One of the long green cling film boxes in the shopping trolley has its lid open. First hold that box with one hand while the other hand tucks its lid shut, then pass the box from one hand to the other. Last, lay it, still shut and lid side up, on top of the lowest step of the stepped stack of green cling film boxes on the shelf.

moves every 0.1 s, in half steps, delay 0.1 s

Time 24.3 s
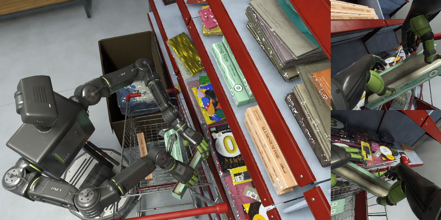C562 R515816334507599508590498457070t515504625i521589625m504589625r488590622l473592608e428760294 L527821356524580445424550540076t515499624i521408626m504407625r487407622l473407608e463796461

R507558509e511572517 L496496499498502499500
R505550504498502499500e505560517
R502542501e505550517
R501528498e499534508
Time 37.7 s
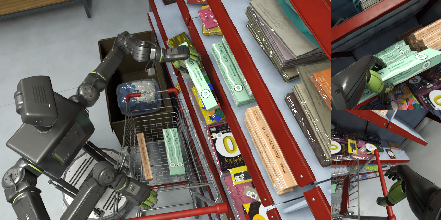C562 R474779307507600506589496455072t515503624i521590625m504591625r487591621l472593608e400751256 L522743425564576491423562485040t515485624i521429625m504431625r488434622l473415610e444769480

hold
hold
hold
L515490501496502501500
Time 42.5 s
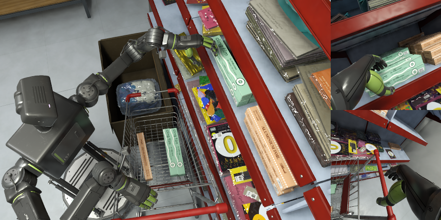C562 R473779307507600506589496455072t515503624i521590625m504591625r487591621l472593608e400751256 L532733428563574476422561484067t515494624i521413625m504413625r488412622l473410609e454773474

L415500488e429470542
L441498493e450482527
L470498495e477492511
Le492496504
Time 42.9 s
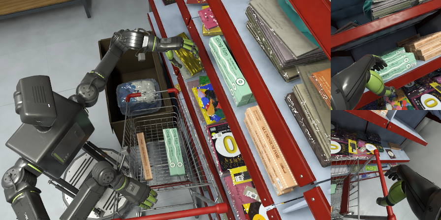C562 R473779307507600506589496455072t515503624i521590625m504591625r487591621l472593608e400751256 L515734426563574476422561484066t515494624i521413625m504413625r488412622l473410609e440767482

hold
L498498499
hold
L497496501
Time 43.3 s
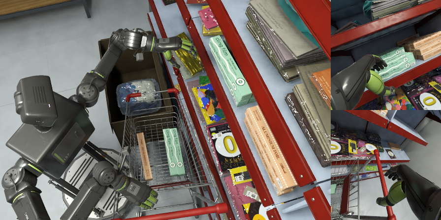C562 R474779307507600506589497455072t515503624i521590625m504591625r487591621l472593608e400751256 L514734426562575476422560484066t515494624i521413625m504413625r488412622l473410609e439766483

L513498511
L534500523
L557502536
L573506546
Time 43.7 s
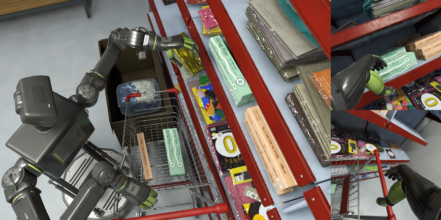C562 R473779306507600506589496455072t515503624i521590625m504591625r487591621l472593608e400751256 L517734428562575476422560484066t515494624i521413625m504413625r488412622l473410609e438766483

L580506550
L580506550
L578506549
L573506546
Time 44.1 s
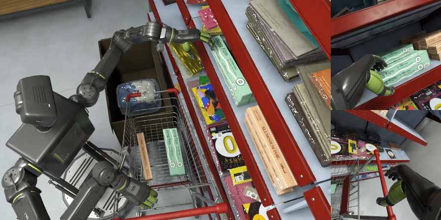C562 R474779307507600506589496455072t515503624i521590625m504591625r487591621l472593608e400751256 L534736439562575475421560484066t515494624i521413625m504413625r488412622l473410609e442767482

L558502534
L543500522
L529498513
L521496507
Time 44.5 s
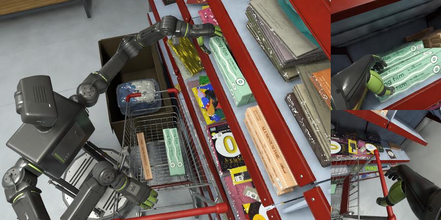C562 R474779307507600506589496455072t515503624i521590625m504591625r487591621l472593608e400751256 L548737447562574475422560484066t515494624i521413625m504413625r488412622l473410609e451772476

L515496505
L509498503
L498498499
L485496495t500499500
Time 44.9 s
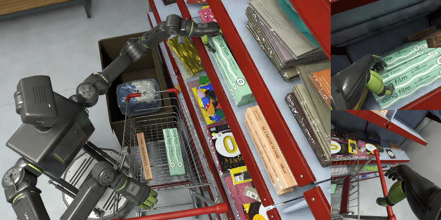C562 R473779306507600506589496455072t515503624i521590625m504591625r487591621l472593608e400751256 L552737448562574475422560484067t515494624i521413625m504413625r488412622l473410609e455773473

L462490488
L438486484
L416484478
L402484471e418462545
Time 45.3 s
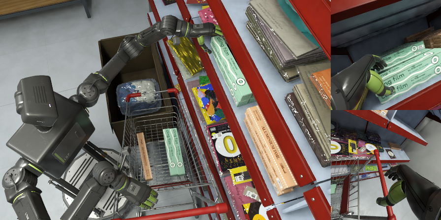C562 R474779307507600506589497455072t515503624i521590625m504591625r487591621l472593608e400751256 L546736446563574476422560484066t515494624i521413625m504413625r488412622l473410609e449771478

L395484466e419468536
L398486470
L416490474
L435492481
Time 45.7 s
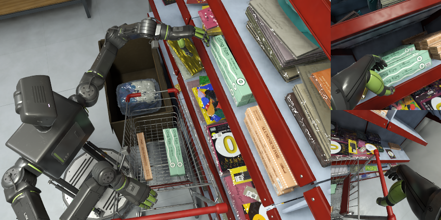C562 R473779306507600506589496455072t515503624i521590625m504591625r487591621l472593608e400751256 L525734440563574476422561484066t515494624i521413625m504413625r488412622l473410609e431763486

L465494490
L487496495
hold
hold
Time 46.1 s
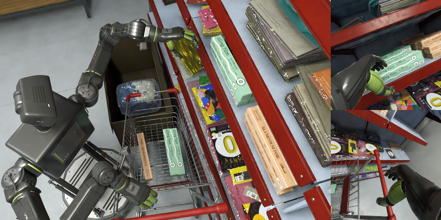C562 R473779307507600506589496455072t515503624i521590625m504591625r487591621l472593608e400751256 L516734438562574476422560484066t515494624i521413625m504413625r488412622l473410609e426762487

hold
hold
hold
L496494499
hold
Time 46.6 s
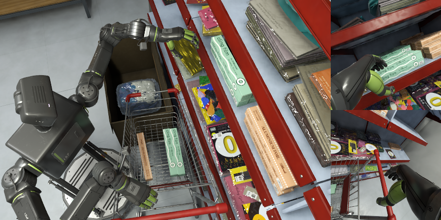C562 R473779307507600506589496455072t515503624i521590625m504591625r487591621l472593608e400751256 L516734438562575476422560484066t515494624i521413625m504413625r488412622l473410609e426762487

hold
hold
hold
hold
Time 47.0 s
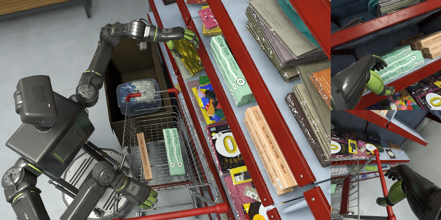C562 R473779307507600506589496455072t515503624i521590625m504591625r487591621l472593608e400751256 L516733438562575476422560484066t515494624i521413625m504413625r488412622l473410609e427762487

hold
hold
hold
hold
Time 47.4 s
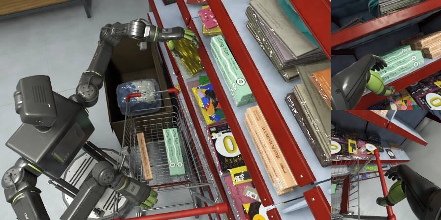C562 R473779307507600506589496455072t515503624i521590625m504591625r487591621l472593608e400751256 L516733438562575476422560484066t515494624i521413625m504413625r488412622l473410609e427762487

done
